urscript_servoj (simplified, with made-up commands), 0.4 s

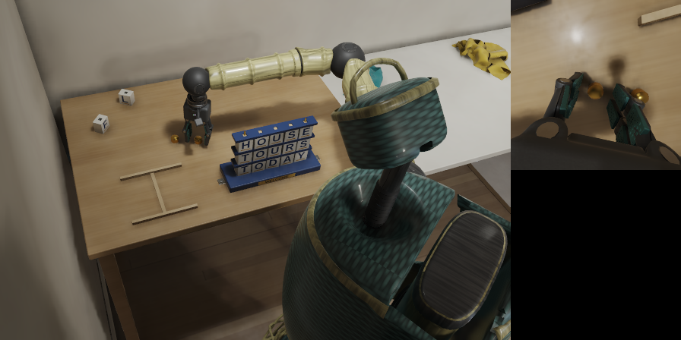R joints 93 51 84 104 -89 -86 -64, 742 -236 35, 1 0 -100, 88 47 1, 54. Torso joints 588. Base. Camera -58 623 1178, 36 -56 -75, -80 -60 6
servoj([1.6159, 0.8852, 1.4748, 1.8236, -1.5607, -1.4979, -1.1213])
rq_move(133)
set_torso([0.588])
set_base([0.000, 0.000, 0.0000])

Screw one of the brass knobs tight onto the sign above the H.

servoj([1.6169, 0.8852, 1.4631, 1.8240, -1.5643, -1.4857, -1.1212])
set_torso([0.583])
